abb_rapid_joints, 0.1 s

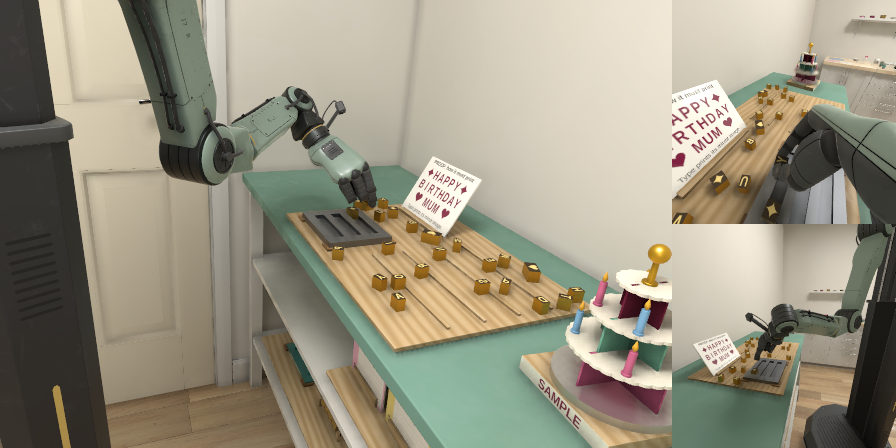R joints -22 10 91 -49 -104 130, 579 6 82, 46 -19 -86, -33 -94 4, 3, tips 19 40 148, 21 70 150, 8 54 76, -13 52 68. Torso joints 716. Base. Camera -246 -674 452, 68 63 -38, 70 -71 6
MoveAbsJ [-22.4,10.1,91.2,-49.3,-104.1,129.7], vmax, fine, tool0;
g_MoveTo 2.8;
Set_thumb [19.2,40.2,148.1];
Set_index [21.4,70.1,149.8];
Set_middle [7.9,54.2,76.1];
Set_ring [-13.4,51.6,67.7];
Set_torso [715.6];
Set_base [0.0,0.0,0.0];

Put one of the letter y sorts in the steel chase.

MoveAbsJ [-24.4,12.0,85.7,-48.3,-106.7,136.8], vmax, fine, tool0;
g_MoveTo 0.5;
Set_thumb [20.4,49.2,145.9];
Set_index [22.5,61.1,146.8];
Set_middle [7.8,54.3,76.5];
Set_ring [-13.3,50.9,68.4];
